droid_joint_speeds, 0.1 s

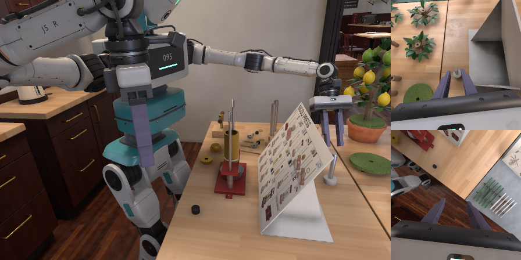R joints 129 71 -108 102 106 -106 -18, 400 -395 350, 0 0 -100, 77 -64 0, 68. L joints 78 30 -77 44 100 -67 -51, 686 215 151, 26 -43 -86, -86 -51 0, 32. Torso joints 363. Base. Camera 720 -680 571, -52 75 -41, 83 55 -6

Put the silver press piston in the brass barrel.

[-0.01, -0.01, 0.00, -0.01, 0.00, 0.00, -0.01, 0.47, -0.09, -0.22, 0.02, -0.30, -0.02, 0.09, -0.13, 0.75, -0.001, 0.000, 0.000, 0.00]
